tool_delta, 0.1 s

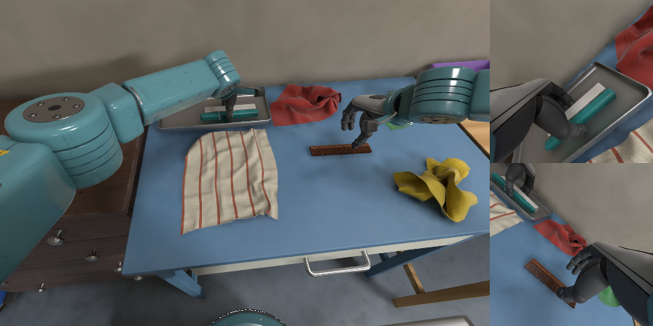R 257 407 378, -1 100 2, -10 -2 99, 40, tips 15 19 125, 21 74 125, 4 74 125. L -47 460 520, 0 100 3, 11 3 -99, 35, tips 15 -20 124, 21 -70 125, 4 -70 126. Base. Head -6 54. Camera 1260, 0 81 58, 100 0 0

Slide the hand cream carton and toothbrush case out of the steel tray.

R500500500500500500501t500499499i500500500m500500500 L500501497500500500485t501490498i499505499m500504499 B500500500
